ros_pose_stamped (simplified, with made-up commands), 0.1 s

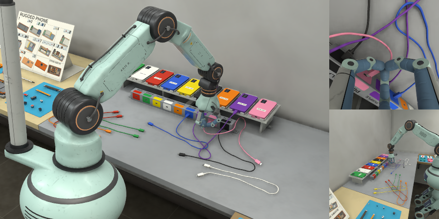R 494 -208 34, -6 0 -100, -28 96 2, 1, tips 0 -7 133, 9 5 130, -7 5 133. Base. Camera -865 -771 1019, 74 41 -53, 48 -87 0
pose: {position: {x: 0.4939, y: -0.2078, z: 0.0335}, orientation: {x: 0.141, y: -0.990, z: -0.004, w: 0.028}}
gripper: {position: 0.0015}
thumb: {thumb_x: 0.0000, thumb_y: -0.0073, thumb_z: 0.1328}
index: {index_x: 0.0087, index_y: 0.0050, index_z: 0.1301}
middle: {middle_x: -0.0070, middle_y: 0.0055, middle_z: 0.1330}
base: {forward: 0.0000, left: 0.0000, turn_left: 0.000}

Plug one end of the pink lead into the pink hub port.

pose: {position: {x: 0.4954, y: -0.2102, z: 0.0195}, orientation: {x: 0.205, y: -0.978, z: -0.006, w: 0.026}}
gripper: {position: 0.0000}
thumb: {thumb_x: 0.0000, thumb_y: -0.0041, thumb_z: 0.1297}
index: {index_x: 0.0085, index_y: 0.0047, index_z: 0.1301}
middle: {middle_x: -0.0028, middle_y: 0.0014, middle_z: 0.1297}
